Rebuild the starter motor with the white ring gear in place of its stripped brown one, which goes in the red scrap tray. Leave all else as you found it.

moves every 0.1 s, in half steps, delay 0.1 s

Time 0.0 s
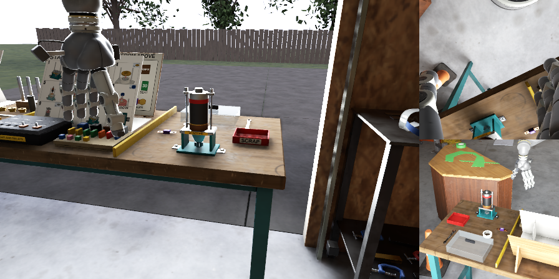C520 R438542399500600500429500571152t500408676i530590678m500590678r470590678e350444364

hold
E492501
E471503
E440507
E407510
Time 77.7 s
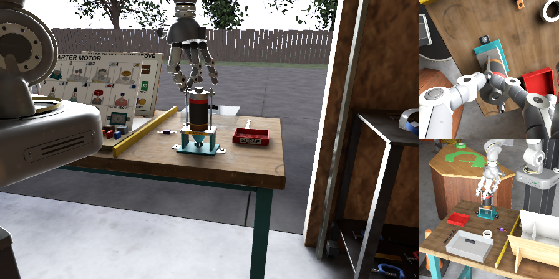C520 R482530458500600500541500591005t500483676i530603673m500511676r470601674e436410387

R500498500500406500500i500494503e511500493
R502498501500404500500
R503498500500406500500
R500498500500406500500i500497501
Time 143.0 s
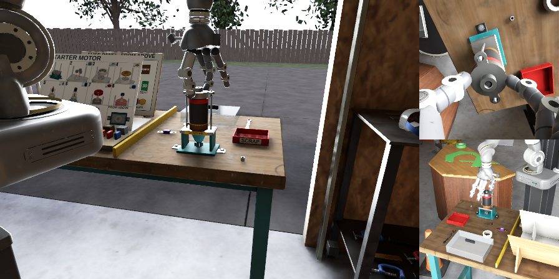C520 R492531456500600500553500585051t500461675i530610668m500535677r470610668e441412388

R511430499500508500500i500492505r500492505
R545452492500528500500i500492505r500492505
R579490483500552500500
R602532480499564502500e565520520
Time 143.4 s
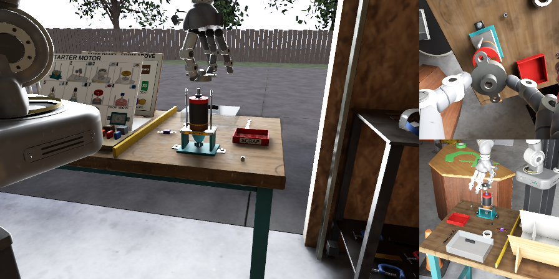C520 R498521455500600501565499576051t500461675i530602674m500535677r470602674e442411387

R604556480499568502500e577528524
R603566478500568500500
R599568480500566497500
R583574484500556497500
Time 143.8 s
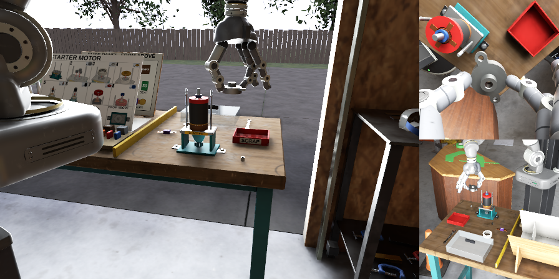C520 R521534450499600500594501533051t500461675i530600675m500535677r470600675e459419393

R563582488501540498500
R536588493502524497500
R515590497502510497500
R503592500
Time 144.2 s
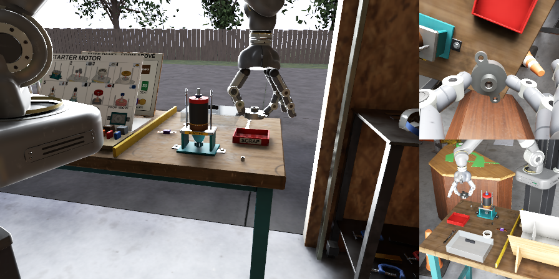C520 R533555448499600500600501506051t500461675i530600675m500536677r470599675e470427399

R499592502500500497500
R497580500
R497564500
R497544500
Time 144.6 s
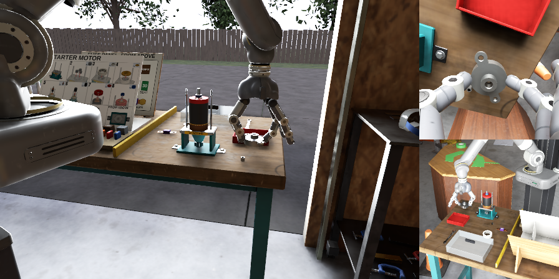C520 R533571448500600499600500506051t500461675i530599675m500536677r470599675e477435404

R497528500
R497512500
hold
R500500500
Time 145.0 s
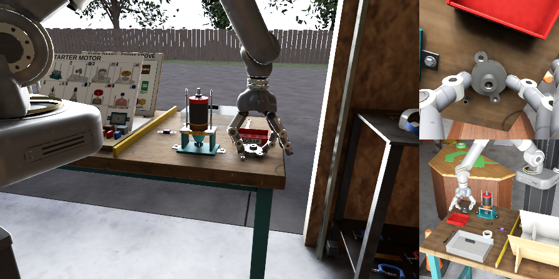C520 R533576448500600500600500506053t500460676i530599675m500536678r470599675e478436405

hold
Rt500507499m500490498
Rt500502500m500496500
Rt500499500m500501500
Rt500498500m500502500
Rt500497500m500503500
Rt500496500m500504500
Rt500494500i500512493m500506500r500512492
Ri500515491r500515491
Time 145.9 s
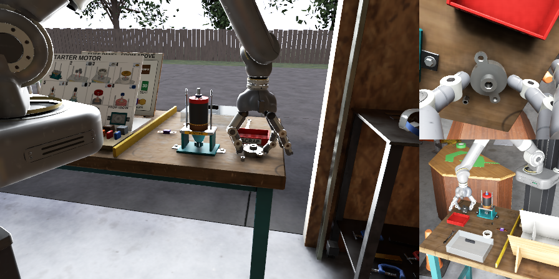C520 R533576448500600500600500506061t500456676i530602674m500541677r470602674e478436405

Rt500497500i500514491r500516490
Ri500509493r500514490
R500498500i500506495r500507494
R500486500i500505496r500505496
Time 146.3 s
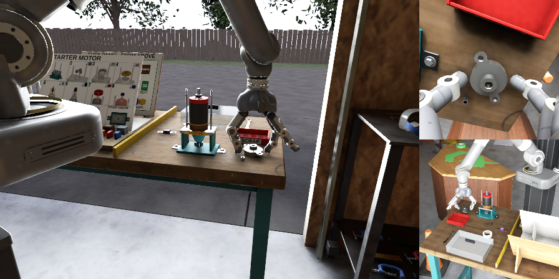C520 R533576448500600500600500506066t500454676i530615665m500544677r470619662e478436405

R500470500i500507495r500505496
R500448500i500505496e483476479
R497428500i500505496r500504496
R493406499500496500500i500505496
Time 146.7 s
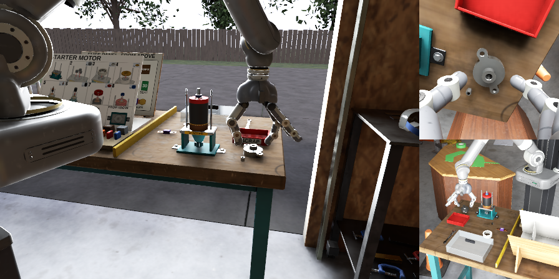C520 R533563448501600500600499506066t500454676i530621661m500544677r470623658e474431401

R481394505499488502500r500502498
R454402510499468502500i500503497
R428416515499450502500
R408430517499440502500
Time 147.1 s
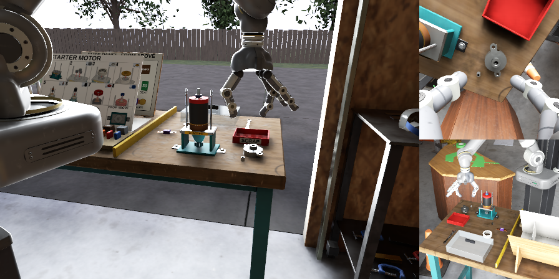C520 R523544450501600500596499528067t500454676i530624657m500544677r470625657e461421395

R398436520499436502500
R396442520499432502500
R398448520499434502500
R414482517499442502500
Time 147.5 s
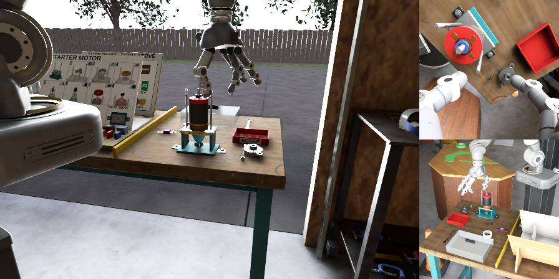C520 R501531454501600501570499571067t500454676i530625657m500544677r470625657e445413388

R432522513498454503500
R461556508498474503500
R486570505
R497562500
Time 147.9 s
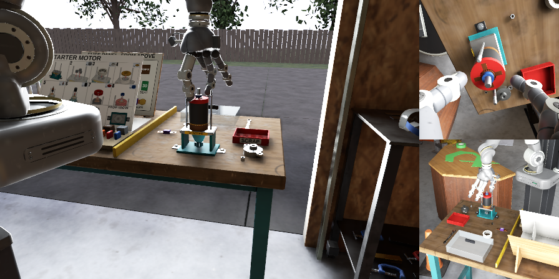C520 R491542456500600499553501585067t500454676i530625657m500544677r470625657e446413390

R501542498502500501500
R500520500
hold
hold
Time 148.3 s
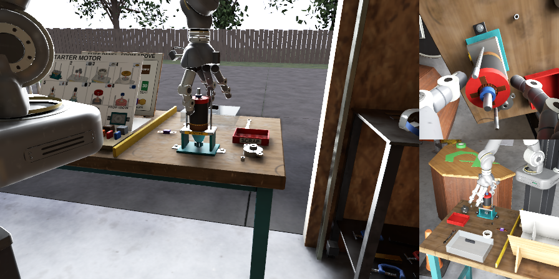C520 R492546456500600500553500585067t500454676i530625657m500544677r470625657e449415392

hold
Rt500508500m500492500
Rt500512500m500489500
Rt500508500m500494500
Rt500502500i500499501m500497500r500498502
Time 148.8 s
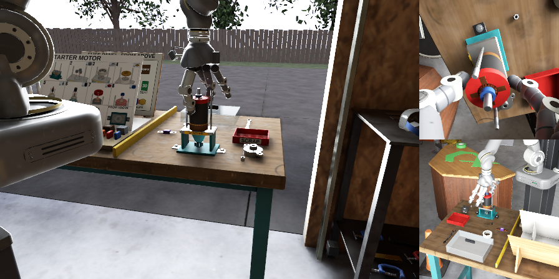C520 R491546456500600500553500585053t500460676i530625657m500537678r470625657e449415392

R500500500t500506498i500493506m500490498r500493506
Rt500512497m500482495r500493506
Ri500492506r500492506
Rt500515497i500492506m500480495r500492506
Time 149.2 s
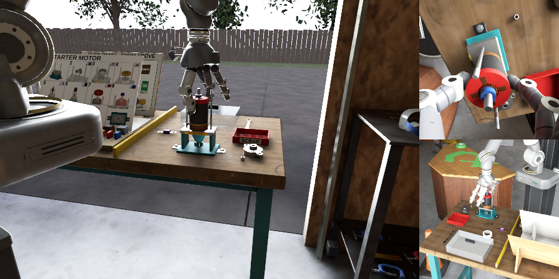C520 R491546456500600500553500585051t500461675i530616664m500535677r470616664e449415392

R500498500i500492506r500492506
R500496500i500492505r500492505
R500488500i500492505r500492505
R500474500i500492505r500492505
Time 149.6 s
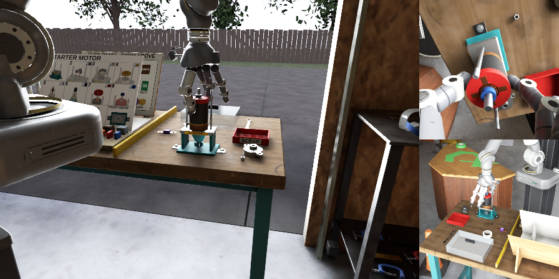C520 R491546456500600500553500585051t500462676i530608669m500536678r470608670e448415392

R500452500i500492505r500492505
R500430500i500492504r500492504
R500404500
R500384500t500513497i500496502m500479494r500496502
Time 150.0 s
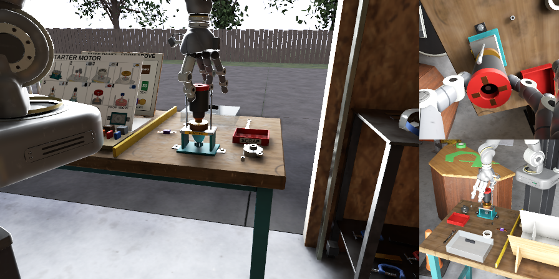C520 R492531456500600500553500585051t500462676i530598675m500536678r470598675e441411387

R485392509500508500500i500496502r500496501
R458422528499520502500
R433472544499530502500
R420524554497538500500
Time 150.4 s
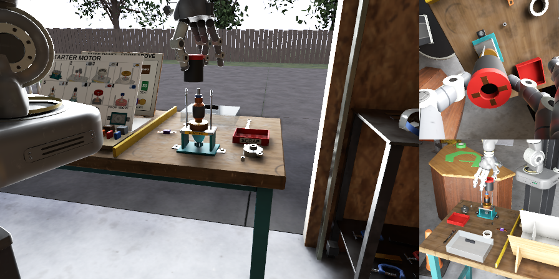C520 R481517463500600500567500574051t500462676i530595676m500536678r470594676e434409384

R413556557499540502500
R414568555500538500500
R430572544501532498500e525514540
R451578530503522500500
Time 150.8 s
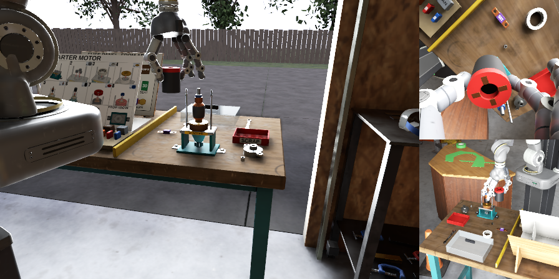C520 R464533474501600499584500554051t500462676i530594677m500536678r470594676e438412393

R475584516502512501500
R489588507502504501500
R497590500
R501590498503500500500
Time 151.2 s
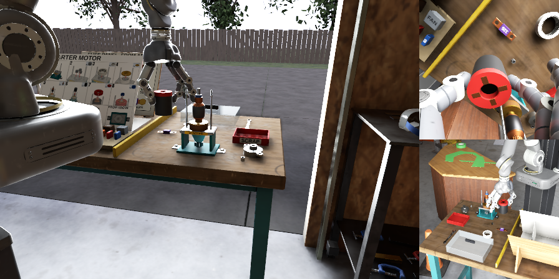C520 R462553476500600499586501550051t500462676i530594677m500536678r470594676e445417403

R502582497
R501568498
R501550498
R501532498
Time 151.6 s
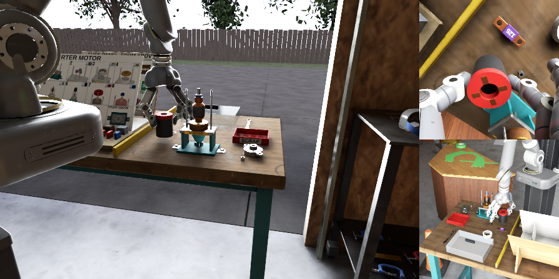C520 R462568476500600500586500550051t500462676i530594677m500536678r470594676e451423412

R501516498
hold
hold
hold
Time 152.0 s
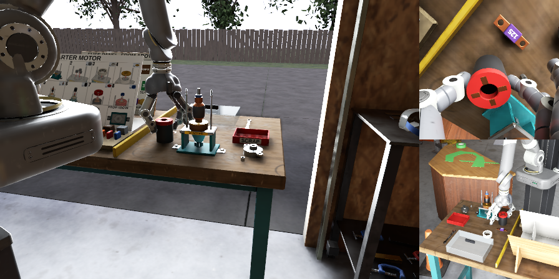C520 R462569475500600500586500550050t500462676i530594677m500535677r470594676e451424413

R500502500t500510498m500484496
Rt500503499m500495499
Rt500499500m500501500
Rt500498500m500502500
Rt500497500m500503500
Rt500496500m500504500
Rt500493500i500515492m500506500r500514493
Rt500495500i500522487r500517491
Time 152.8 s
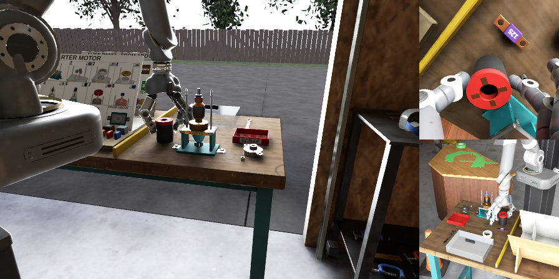C520 R462569475500600500586500550061t500457676i530597675m500541677r470597675e451424413

Ri500522486r500521488
Ri500515489r500514491
R501496498i500510492r500512491
R501484498r500508493
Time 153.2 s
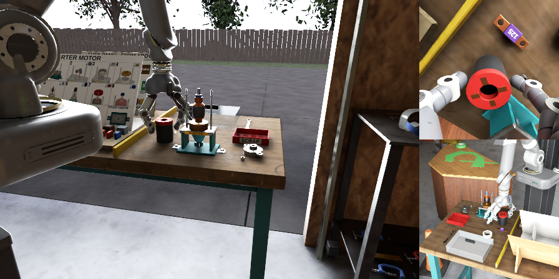C520 R462569475500600500586500550067t500454675i530619661m500544677r470617663e451424413

R500468500i500504497r500506495
R500444500
R501422498t500504500i500501499m500496500
R513404490499494502500t500512500m500489500
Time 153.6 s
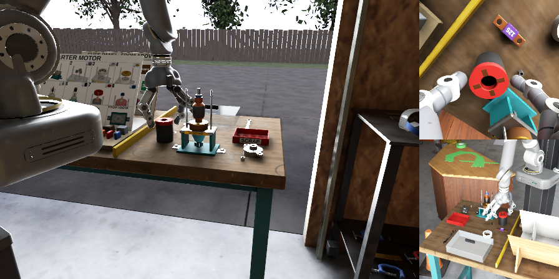C520 R462557475500600500586499550066t500454676i530625657m500543677r470624657e447419406

R530394480499486502500m500489500
R554400466499474502500t500512500m500489500
R573414455499466502500t500502500i500499501m500497500
R580422448497462500500t500506499i500495504m500491498r500495504
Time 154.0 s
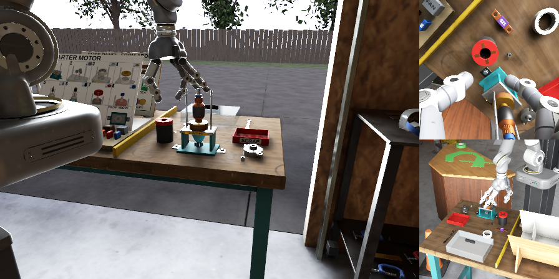C520 R473536468500600501576499565042t500466676i530625657m500531678r470624657e441412392

R583430445497462500500t500501500i500501500m500499500r500501500
R580458448498464499500t500506499i500498501m500493499r500498502
R570494455498468499500t500502501i500503498m500501502r500503498
R544538473497482500500t500503500i500501500m500496500r500500501
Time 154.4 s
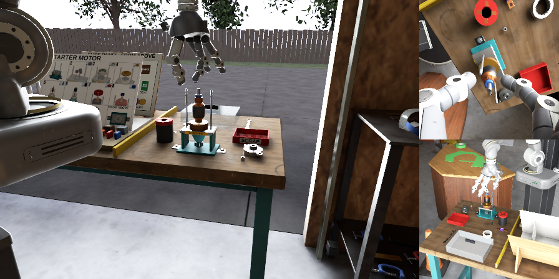C520 R490526457500600501555499583033t500470675i530623658m500526677r470623658e439411385

R517568491499494502500t500499501i500502499m500502501r500501499
R503566500t500499500
R498546499t500499500r500502498e525510510
R498522499i500501499
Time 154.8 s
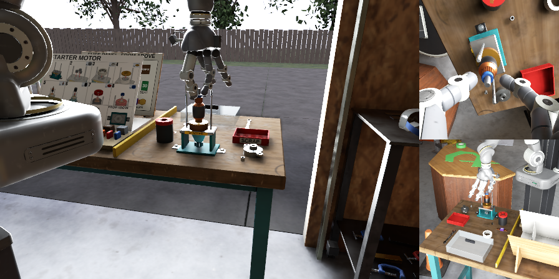C520 R492538456499600500553501585035t500469676i530624658m500527678r470622660e447413389

hold
hold
hold
hold
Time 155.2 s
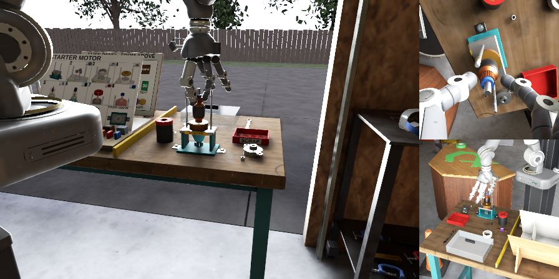C520 R492540456500600500553500585036t500469676i530623658m500528678r470623659e447414389

R499500502t500504500m500496500r500502498
Rt500512500m500489500
Rm500489500
Rt500503499i500501499m500495498r500502498
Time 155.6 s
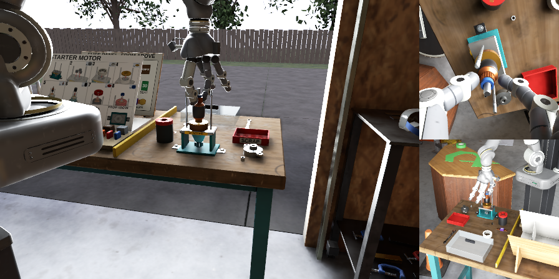C520 R492540456500600500553500585020t500477676i530623658m500520678r470622659e447414389

Rt500505497i500498502m500490495r500499501
Rt500510495i500494505m500482492r500495504
Rt500513495i500491507m500482493r500492506
Ri500491507m500482493r500491507
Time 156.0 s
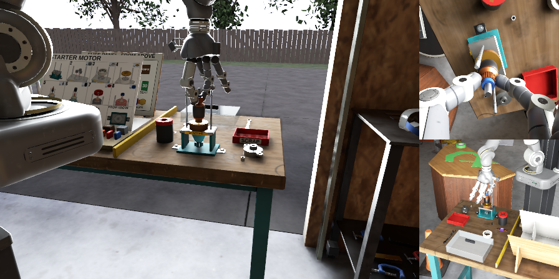C520 R492540456500600500553500585017t500477675i530616665m500518676r470617664e447414389

Rt500513496i500494504r500492506
Ri500497502r500492505
Rr500496503
R500496500r500496502
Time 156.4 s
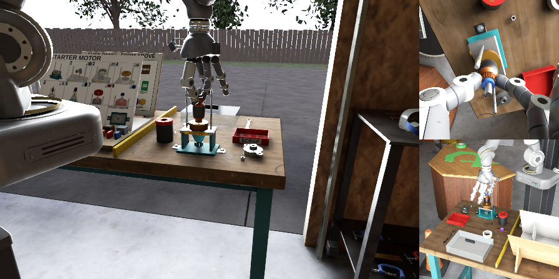C520 R492540456500600500553500585017t500478675i530606672m500518677r470608670e447414389

R500492500r500496502
R500480500i500502498r500498501
R498466499r500496502
R498448499r500495502
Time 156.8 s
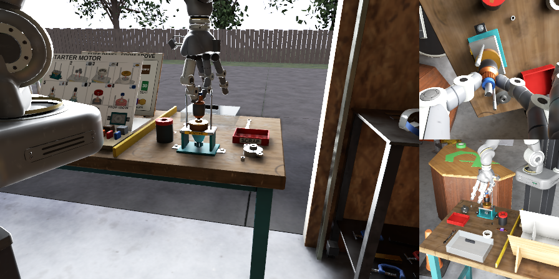C520 R491536456500600500553500585017t500478675i530603673m500518677r470604672e445413388

R500426500
R500404500r500496502
R495394504500502500500r500495502
R470408520500514500500
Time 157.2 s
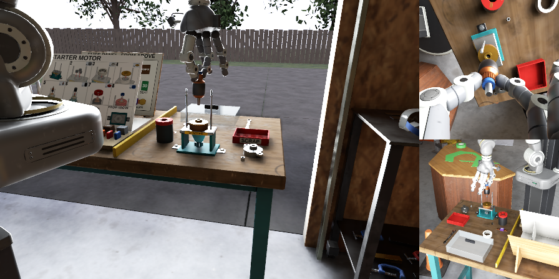C520 R490515457500600501555499583017t500478675i530602674m500518677r470597675e436410383

R442436539497528500500
R420480554497536500500
R411518560499540502500
R412538558499542502500
